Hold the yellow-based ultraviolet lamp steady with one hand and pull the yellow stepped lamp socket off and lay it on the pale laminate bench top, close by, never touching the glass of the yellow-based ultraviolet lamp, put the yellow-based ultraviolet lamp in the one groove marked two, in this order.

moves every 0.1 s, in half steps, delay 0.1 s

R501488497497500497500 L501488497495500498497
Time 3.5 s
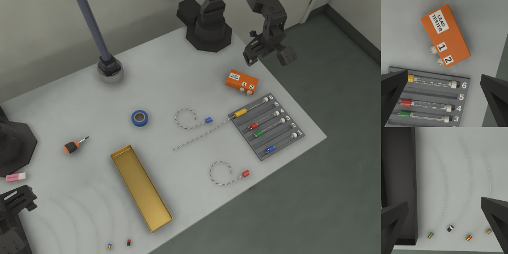C564 R400701282499600501579500562066 L568701416499600502579499561066

R521490511493494494500 L505496496493508498500
R549494535488484492496 L511508494489522500497
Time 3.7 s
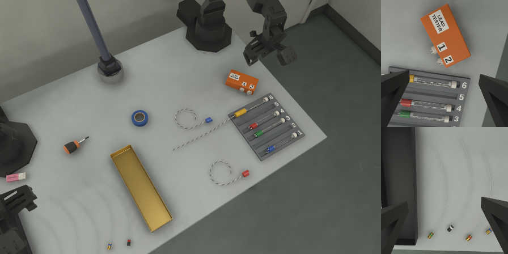C564 R400701282499600501579500562066 L568701416499600502579499561063

R581496562484470487500 L518520491485534501500
R602492584481460484500 L524524489484538502500
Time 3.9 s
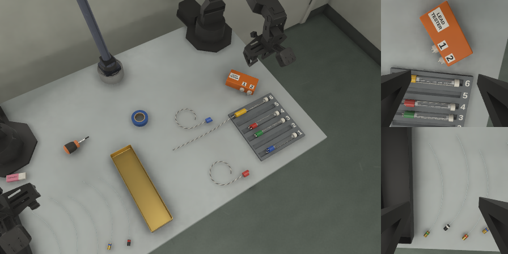C564 R403702284500600499576500564062 L569703416499600500584501555060

R611496591479456484500 L527526488482540503500
R615506590482456485495 L527524486482540503495
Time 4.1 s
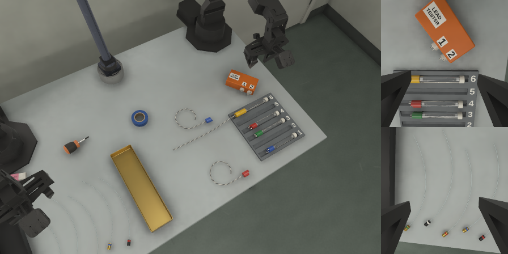C564 R412703291504600495568501573062 L571705415498600496589504545060

R618506588482456485500 L526524484482540503500
R625498588480456482500 L523524483482540503497
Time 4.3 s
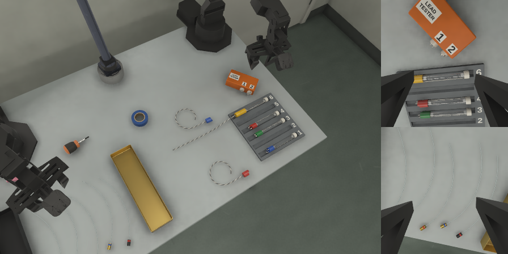C564 R421703298508599491559502581057 L572708414496600492594506533055

R626494587480456482500 L523526483482540503500
R628490587480454480496 L522526485482540503497
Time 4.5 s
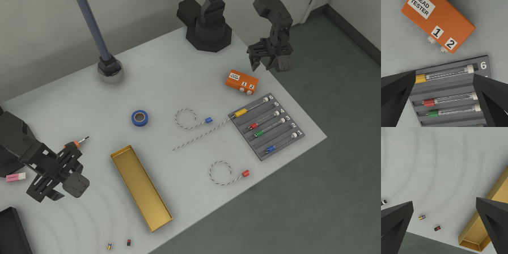C564 R430705305513598488549504587057 L574710412494599488597508521052

R630486586480454480500 L525524486482540503500
R628486585480452480497 L526524488482540503497
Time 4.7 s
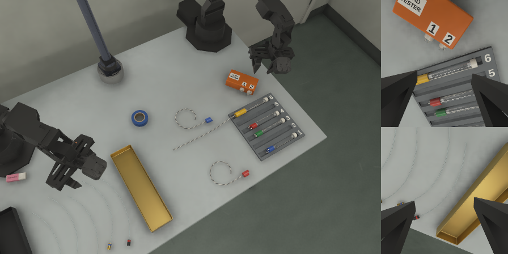C564 R439705312518597486538507592053 L576712411492598484599510508049

R628486587480452482500 L527522486481540501500
R626490587480452482500 L526520484479540501500
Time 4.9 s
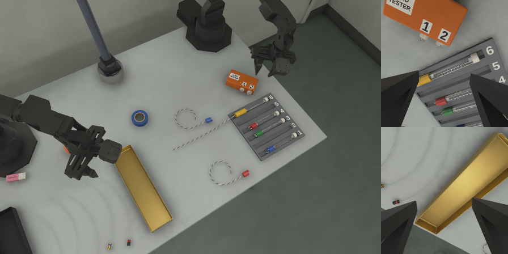C564 R449706319524596484526510596050 L578715411489598481599510496046

R628490591480454480500 L527516481479540501500
R628490591482454479496 L528514479479540501495
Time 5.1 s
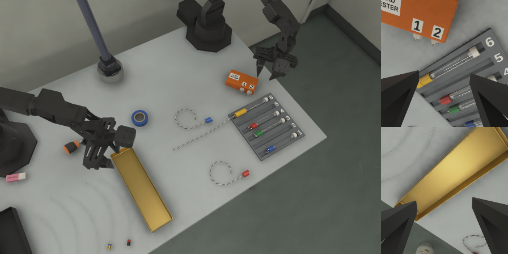C564 R458706326529594482514514598050 L579717409486596478598510483046

R629490595482454479500 L530512478479540501500
R629490595482454479497 L530510478478540499497
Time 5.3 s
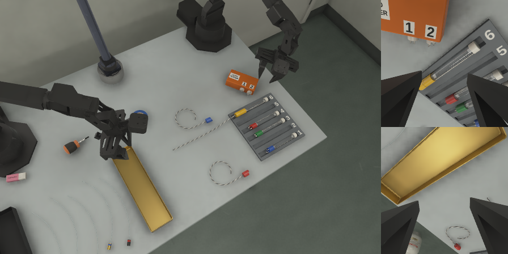C564 R468707333535592482502519598046 L581719409482595476595510470041

R631490594482454479500 L528512479479540501500
R631488594482454479500 L528514479479540501497
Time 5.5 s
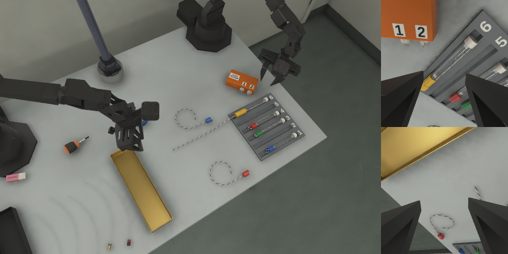C564 R477708340541590482490523597043 L583721407478594473590509458038

R631486594482454479500 L528514479479540501500
R627484596483454478496 L529512481479540501497
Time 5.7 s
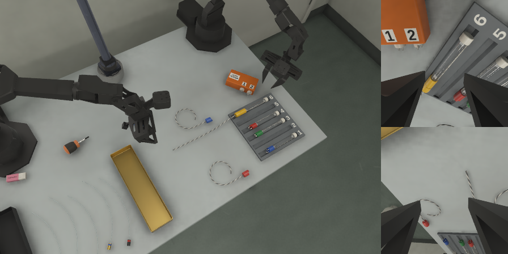C564 R487709347546587484479529594043 L584724406474592472585508447035

R624484597484454480500 L528512483481540501500
R621484596487456481500 L526514484481540501500
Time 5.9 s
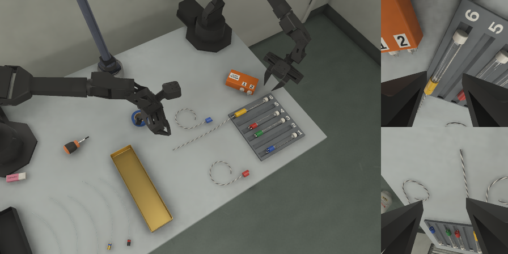C564 R496710355552584486469534589039 L586726405470591471577506437032

R613490580487458481500 L524522485481538501500
R596498552486460480500 L522534483480534499500
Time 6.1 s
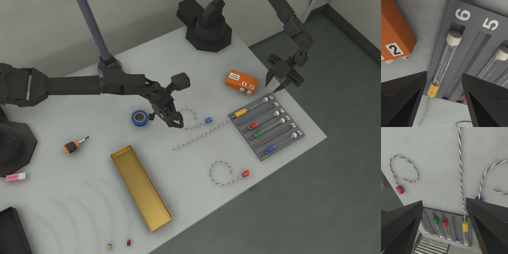C564 R506711362556582489459539583039 L587728405466589471569503428032

R575508523489464481500 L517540487483528500500
R555514503489468483500 L510538492487522500500
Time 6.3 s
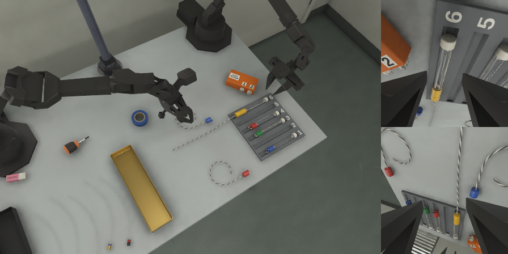C564 R512714366560580492451544575039 L588732404462588471561500421032

R538512492493476486500 L506528493491514499500
R527502486496484489500 L507516495493510498500
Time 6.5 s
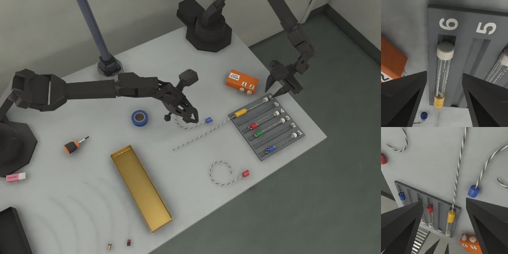C564 R516717367562578496445547569039 L588736404460587471556499417032

R517494487 L507506495
R510490492500496494500 L505500496496502500500
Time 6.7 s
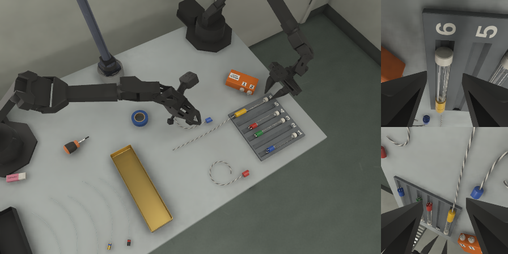C564 R518719366564577497443550566039 L589738404459587472554498416032

hold
hold
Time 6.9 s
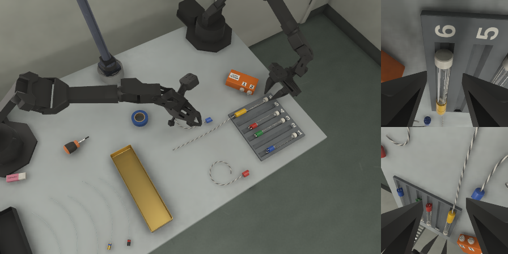C564 R518719366564577498443550565039 L588739404459587472553498415032

L506494498497498499496
L506502500497498497500
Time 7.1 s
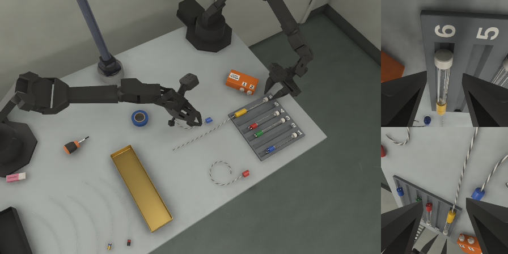C564 R518720366565576498443550565039 L588739404458586472553498415032

L508512504
L506518504497498497500
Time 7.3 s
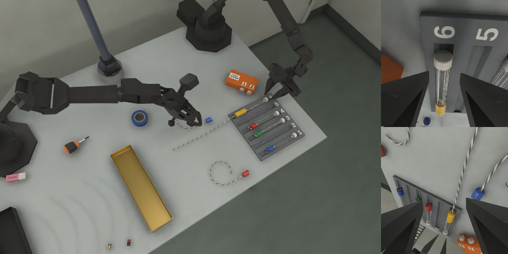C564 R518720366565576498443550565039 L589740404459587471553497415028

L505518502
L504514500
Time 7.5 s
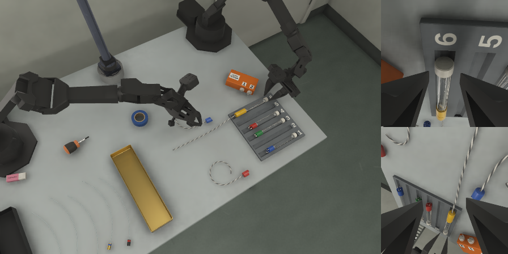C564 R518720366565576498443550565039 L589742404459587471553497415028

L504508499
L506502498
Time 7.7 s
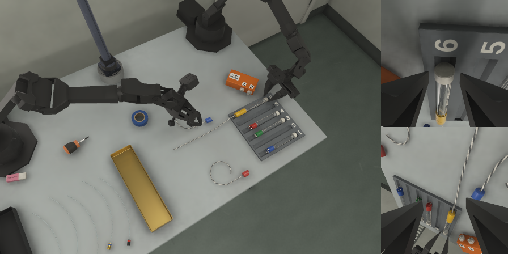C564 R518720366565576498443550565039 L589743404460587471554497416028

L506498498
hold
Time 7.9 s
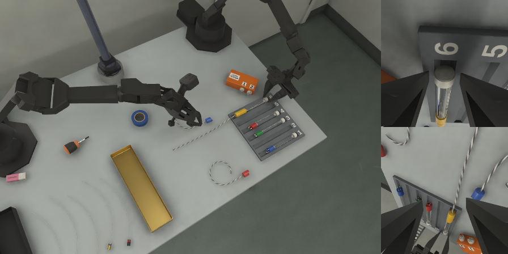C564 R518720366565576498443550565039 L589744404460587471554497416028

hold
L506492498497498499472
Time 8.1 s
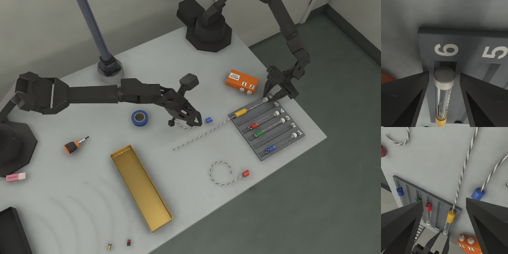C564 R518720366565576498443550565039 L589744404460587471554497416028

hold
hold
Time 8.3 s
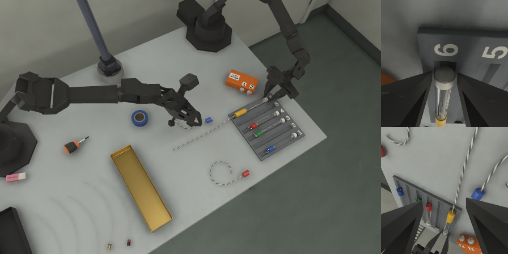C564 R518720366565576498443550565039 L589744404460587471554497416019

hold
L506486498
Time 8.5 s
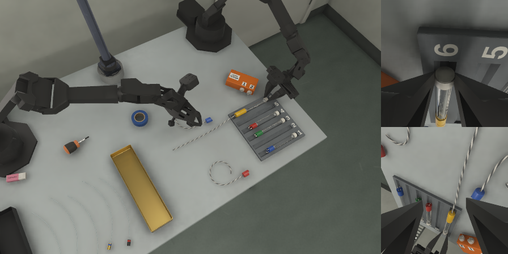C564 R518720366565576498443550565039 L589744404460587471554497416017

L511458494494498496500
L512424491493498494500
L505394485
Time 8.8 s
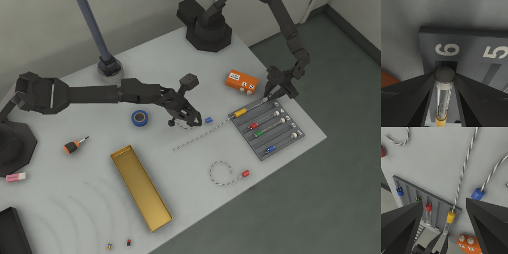C564 R518720366565576498443550565039 L588744405459587472554498416017

L490380478
L456402467492496495500
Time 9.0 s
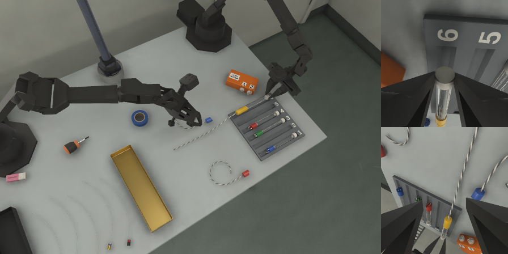C564 R518720366565576498443550565039 L589737404460587471555497416017

L421430455492492496500
L399454446493490498500
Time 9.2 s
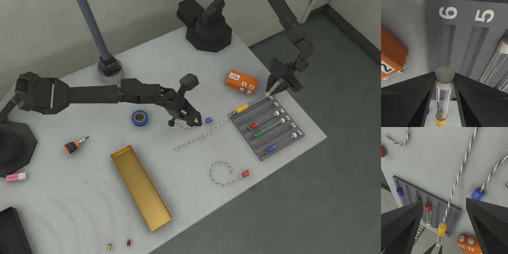C564 R518720366565576498443550565039 L586731403461587470556496417017

L390466445494488500500
L389468443493488498500
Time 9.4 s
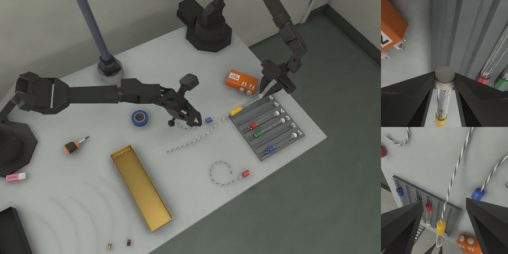C564 R518720366564576498443550565039 L578730399461587468559497419017

L388466441493488498500
L390466441491488499500
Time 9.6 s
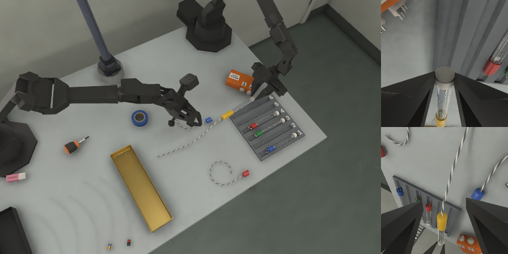C564 R518720366564576498443550565039 L569729395462587467562497421017

L396466445491488499500
L417468454491490499500
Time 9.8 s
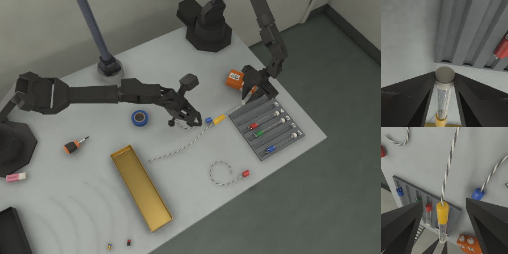C564 R518720366564576498443550565039 L560728390463586466564497423017

L438470465491492499500
L459472475
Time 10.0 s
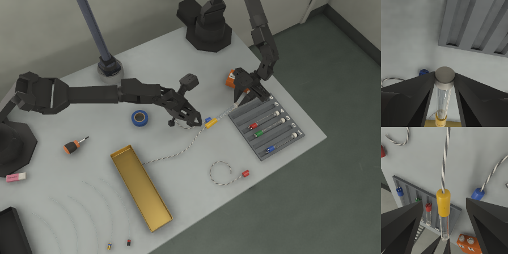C564 R518720366564576498443550565039 L553728387464586464566497425017

L474472482
L484472487
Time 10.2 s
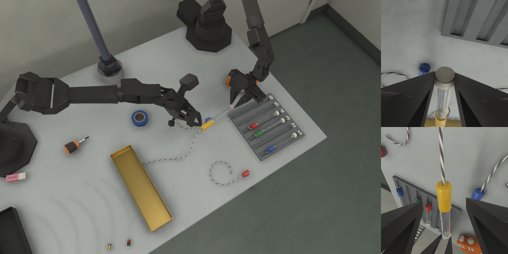C564 R518720366564576498443550565039 L550728385464586464567496426017

hold
L495472491493498498500
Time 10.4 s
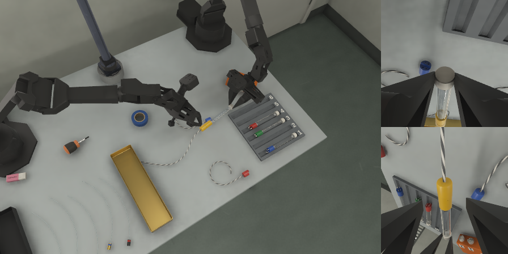C564 R518720366564576498443550565039 L549728385464586464567497426017

hold
hold
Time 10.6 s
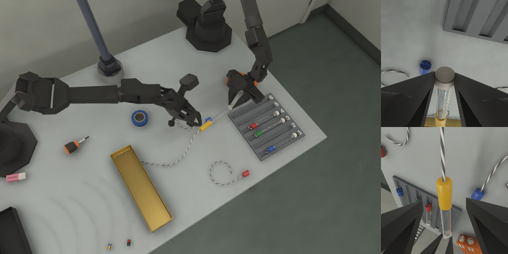C564 R518720366564576498443550565039 L549727385464586463568497427017

hold
R511490496502498493496
R519498493502498489495
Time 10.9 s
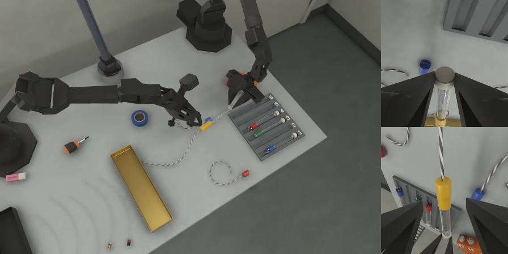C564 R518720366564576498443550565039 L549727385464586463568497427017

R530504489501498487500
R535502485501498487500
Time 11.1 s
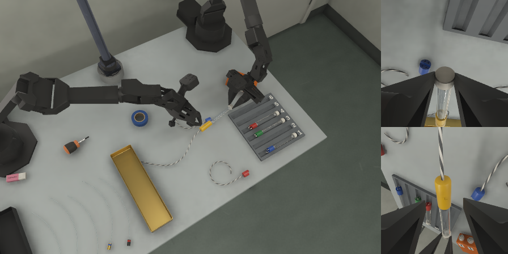C564 R519721366565576499443550565034 L549727385464586463568497427017

R535500485502500489500
R534490487
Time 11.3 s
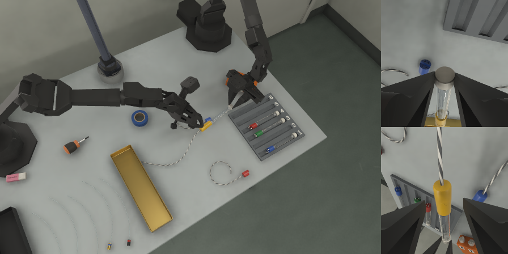C564 R521724366566575500443551565034 L549727385464586463568497427017

R527484492
R521478494
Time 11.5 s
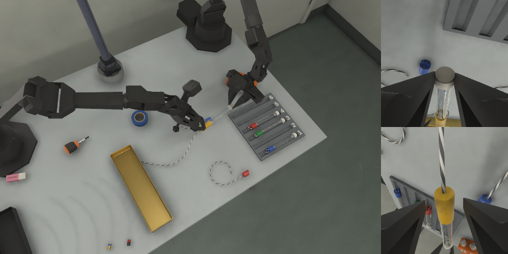C564 R523726365567574500444551565034 L549727385464586463568497427017

R516472496
hold
